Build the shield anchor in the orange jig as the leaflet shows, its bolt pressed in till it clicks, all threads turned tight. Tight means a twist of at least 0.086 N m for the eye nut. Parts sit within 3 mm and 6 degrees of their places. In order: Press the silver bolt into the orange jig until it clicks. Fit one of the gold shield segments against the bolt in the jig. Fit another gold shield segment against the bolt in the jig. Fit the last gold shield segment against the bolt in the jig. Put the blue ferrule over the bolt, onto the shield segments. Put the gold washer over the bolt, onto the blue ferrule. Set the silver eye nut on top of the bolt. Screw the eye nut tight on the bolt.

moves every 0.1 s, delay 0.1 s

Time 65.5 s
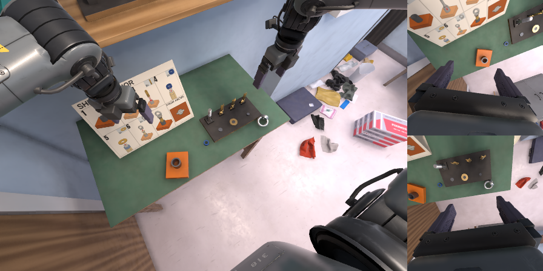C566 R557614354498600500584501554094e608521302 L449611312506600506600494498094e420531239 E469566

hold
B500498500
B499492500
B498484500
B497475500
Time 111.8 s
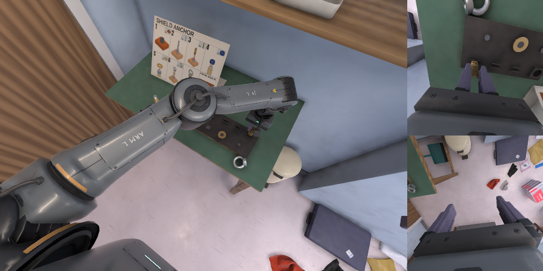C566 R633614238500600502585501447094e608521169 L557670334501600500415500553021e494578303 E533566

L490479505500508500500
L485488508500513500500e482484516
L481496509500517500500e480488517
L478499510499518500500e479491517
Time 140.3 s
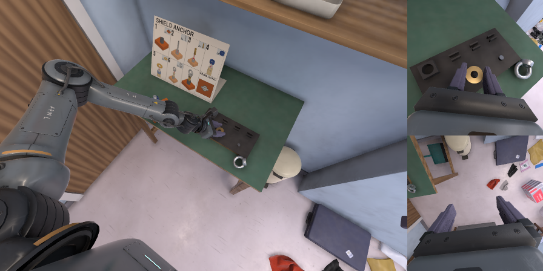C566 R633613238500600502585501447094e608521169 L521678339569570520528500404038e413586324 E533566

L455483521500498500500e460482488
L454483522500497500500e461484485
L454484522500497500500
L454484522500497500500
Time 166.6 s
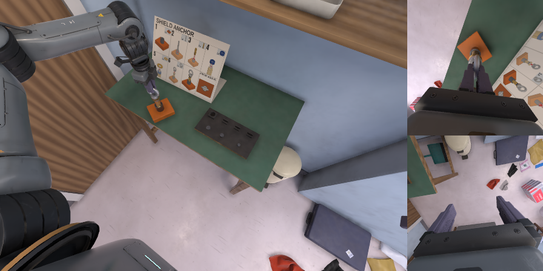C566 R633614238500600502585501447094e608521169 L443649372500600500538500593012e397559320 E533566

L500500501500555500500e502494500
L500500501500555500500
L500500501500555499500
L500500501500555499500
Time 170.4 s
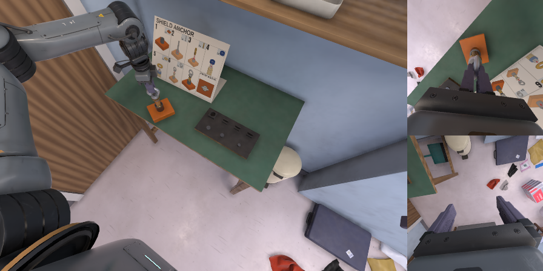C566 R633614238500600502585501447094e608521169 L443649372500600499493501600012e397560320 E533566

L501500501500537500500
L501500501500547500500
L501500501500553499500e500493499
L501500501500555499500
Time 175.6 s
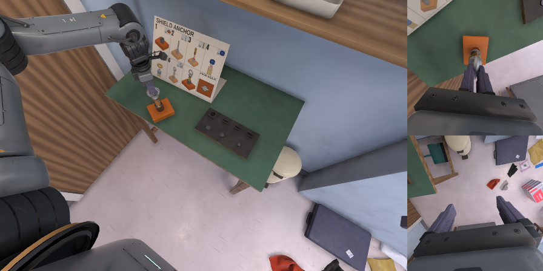C566 R633614238500600502585501447094e608521169 L443649372500600500526500404012e399554319 E533566

L500501499499539500539
L500500499500507500500
L500500500500474500500
L499500500500455500500
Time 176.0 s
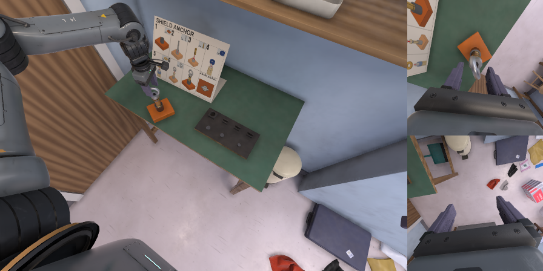C566 R633613238500600502585501447094e608521169 L444649372500600500479500402052e399554319 E533566

L500500500500448500500
L500500500500446500500e499503500
L500500500500446500500
L500500500500446500500e500500500
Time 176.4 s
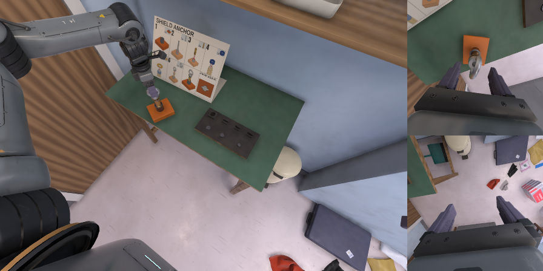C566 R633613238500600502585501447094e608521169 L443649372500600500551500414064e398557319 E533566

L500501500500446500500
L501499501500446500500
L500500500500446501500
L500500500500446501500
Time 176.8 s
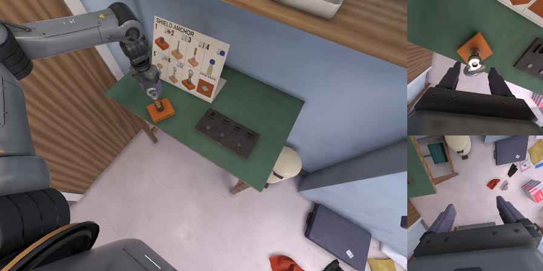C566 R633614238500600502585501447094e608521169 L443649372500600500598500479064e398558319 E533566

L500500500500446500460
L499500500500446500460e497503499
L500500500500445500460e501496500
L501500500500446500500
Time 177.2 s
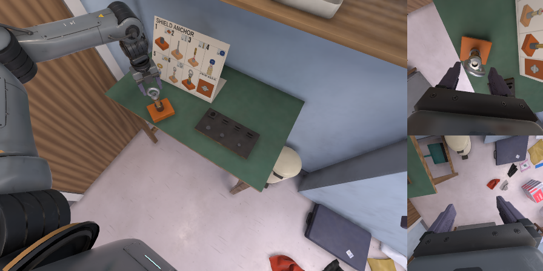C566 R633614238500600502585501447094e608521169 L443649372500600500582500558063e397561320 E533566

L501500500500447500462
L502501500501451500500e500501500
L502501500500458500500e501495500
L501500501500475500500
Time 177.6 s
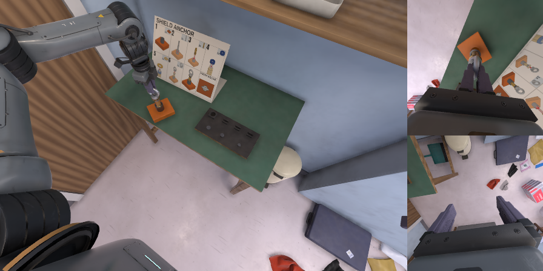C566 R633613238500600502585501447094e608521169 L443649372499600500516500599012e397560319 E533566

hold
hold
hold
L501500501500518499500
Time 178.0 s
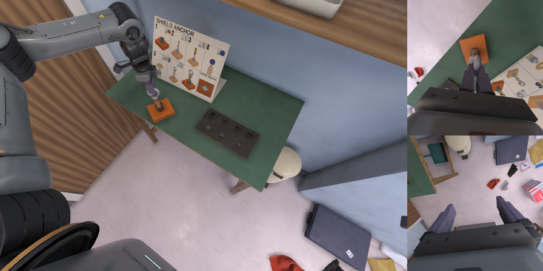C566 R633614238500600502585501447094e608521169 L443649372499600499493500600012e397560320 E533566

L501500501500537499500
L501500501500548500500e502493500
L501500501501553500500
L501500501500555499500
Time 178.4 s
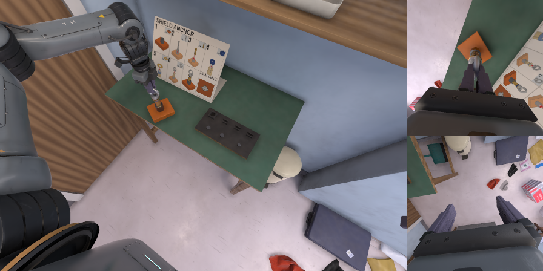C566 R633614238500600502585501447094e608521169 L443649372499600499538501593012e398558320 E533566

L501500500500555500500
L501500500500555500500e503492500
L501500500500554500500
L501500500500554499500
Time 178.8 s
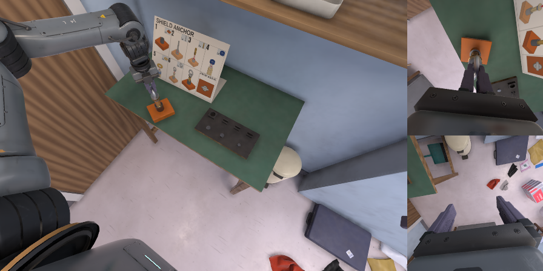C566 R633614238500600502585501447094e608521169 L443650372499600500594501534012e399556320 E533566

L501500500500554499500
L500500500500554500500
L500500500500555500500e500500500
L500500500500554500500e498504500
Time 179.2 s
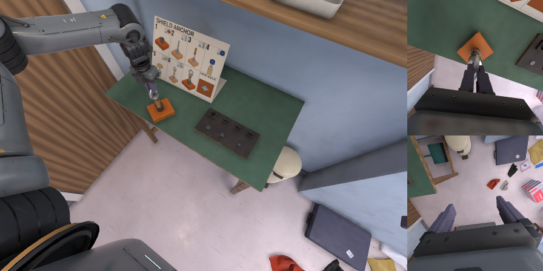C566 R633614238500600502585501447094e608521169 L443650372500600500589500454012e399554319 E533566

L500500500500554500540
L500500500500554500540e500501500
L500500501500553500540
L500500501500549500540
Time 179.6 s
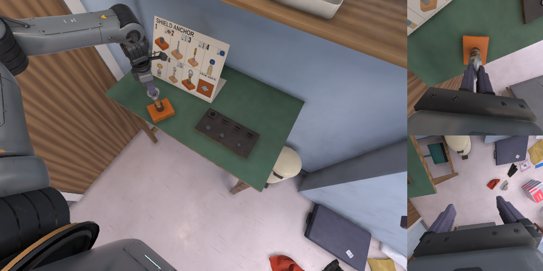C566 R633614238500600502585501447094e608521169 L443650372500600500526500404012e399554319 E533566

L500500500500539500540
L500500499500507500530
L500500500500474500500
L500500501500455500500
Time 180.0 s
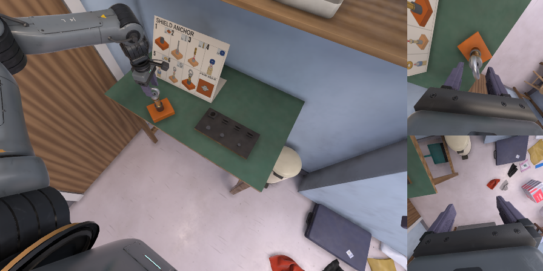C566 R633613238500600502585501447094e608521169 L443649372500600500475500403052e399554319 E533566

L500500500500448500500
L500500500500446500500
L499500500500446500500e499502500
L500500500500446500500
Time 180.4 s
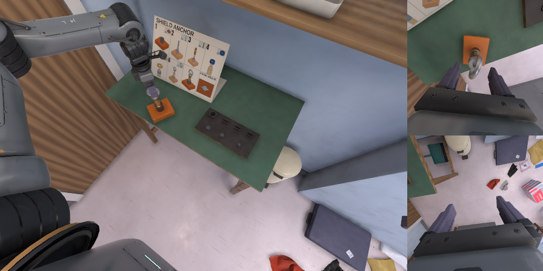C566 R633613238500600502585501447094e608521169 L444649372500600500542500409064e398557320 E533566

L501500500500446500500
L500501500500446500500
L500500500500446500500e499504500
L500500500500445500500
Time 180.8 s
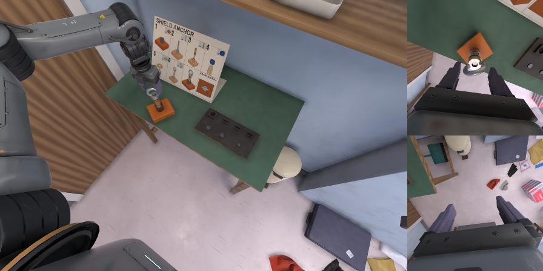C566 R633614238500600502585501447094e608521169 L444650372500600500595500469064e398559320 E533566

L500500500500446500460
L499500499500446500460e500502500
L500500500500446500460
L501500500500446500500e501497500
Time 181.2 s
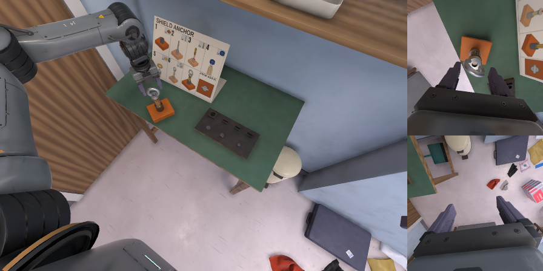C566 R633614238500600502585501447094e608521169 L443650372500600500581500558064e397560319 E533566

L500500500500447501460
L500499500500451501464
L499500500500461500500e500499500
L500500501500493499500
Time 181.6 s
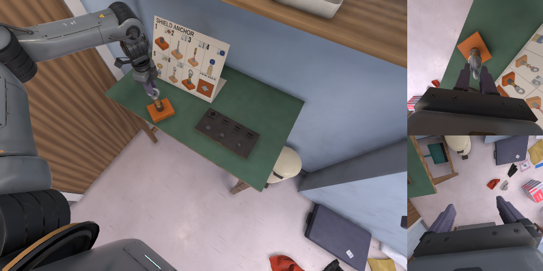C566 R633613238500600502585501447094e608521169 L443649372499600500516501599018e397561320 E533566

L500500501500526500500e502493500
L500500501500545500500
L500500501500553500500
L501500501500555500500
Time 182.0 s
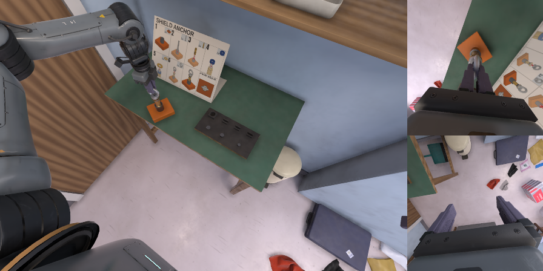C566 R633613238500600502585501447094e608521169 L443649372500600499537501593012e398558320 E533566

L500500501500555500500
L500500501500555499500
L501500501500556499500
L501500501501556500500e503491500
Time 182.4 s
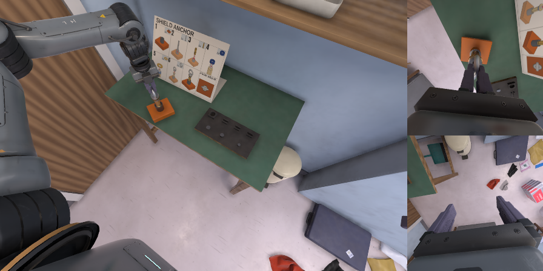C566 R633613238500600502585501447094e608521169 L443650372500600499589501545012e398557320 E533566

L500500501501555500500
L500500501500554500500
L501500501500554500500e499503500
L501500501500554500500
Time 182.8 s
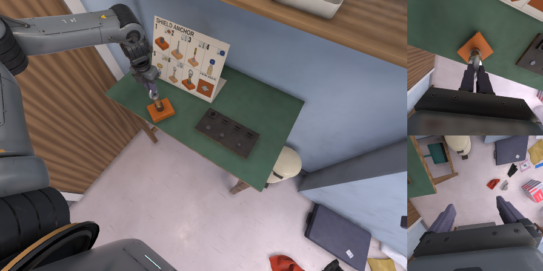C566 R633614238500600502585501447094e608521169 L443650372499600500589500454012e399554320 E533566

L501500501500554499540
L501500501500555499540e500500500
L500500501500554500540
L500500501500549500540
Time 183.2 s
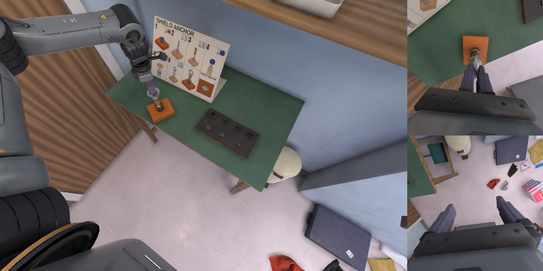C566 R633614238500600502585501447094e608521169 L443650372500600500526500403012e399554320 E533566

L500500500500539500540
L500500499500507500500
L500500500500473500500
L500500500500455500500
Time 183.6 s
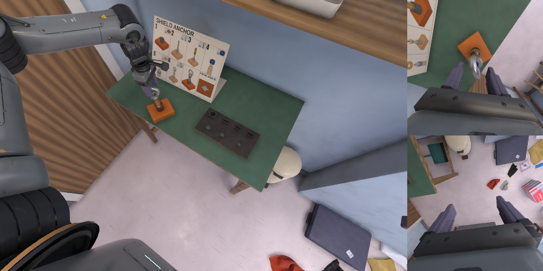C566 R633613238500600502585501447094e608521169 L443650372500600500479500402059e399554319 E533566

L500500500500448500500
L500500500500446500500
L500501500500446500500e499503500
L500500500500446500500
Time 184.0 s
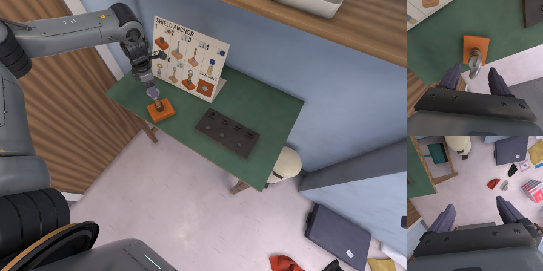C566 R633613238500600502585501447094e608521169 L443650372500600500551500414064e398557320 E533566

L500499500500446500500
L500500500500446500500
L500501500500446500500e499503500
L500500500500446500500
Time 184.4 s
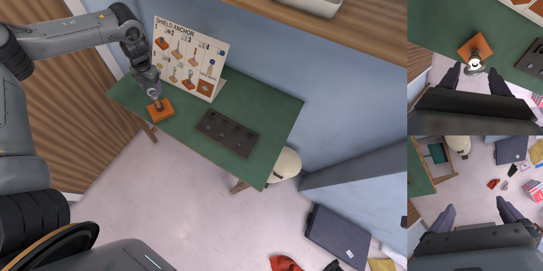C566 R633613238500600502585501447094e608521169 L443650372500600500598500479064e397559320 E533566

L500500500500446501460
L500500500500446501460
L500500500500445500460e501497500
L500500500500445500500
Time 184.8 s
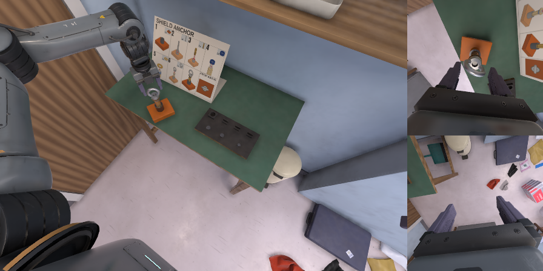C566 R633614238500600502585501447094e608521169 L443650372500600500587501549064e397561320 E533566

L500499500501447500460
L502500500501451500500e500501500
L502501500500459500500e501495500
L501500501500476500500
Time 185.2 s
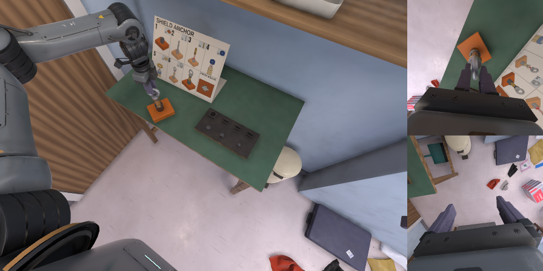C566 R633614238500600502585501447094e608521169 L443650372500600500524500597022e397561320 E533566

L500500501500491500500
hold
hold
hold
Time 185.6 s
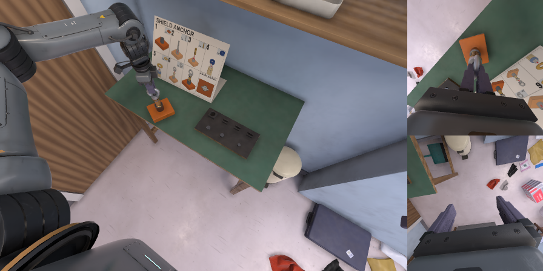C566 R633614238500600502585501447094e608521169 L443650372499600500493500600012e397560320 E533566

hold
L500500501500519500500
L500500501500538500500
L500500501500548499500e502493500
L500500501500552499500
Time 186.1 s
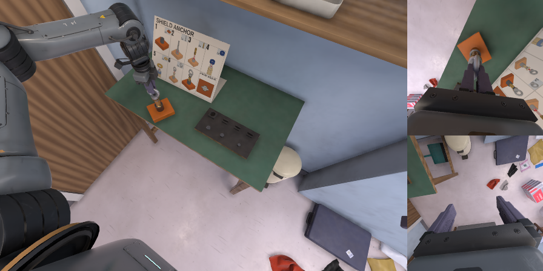C566 R633614238500600502585501447094e608521169 L443650372499600500520501598012e398559320 E533566

L500500501500554500500
L500500501500556500500
L500500501500555500500
L500500501501554500500e503491500
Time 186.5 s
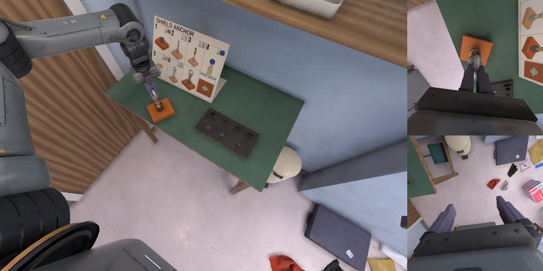C566 R633614238500600502585501447094e608521169 L443650372500600499590501544012e398557320 E533566

L500500501500555499500
L501500501500555499500e500500500
L501500501500554500500
L500500501500554500500
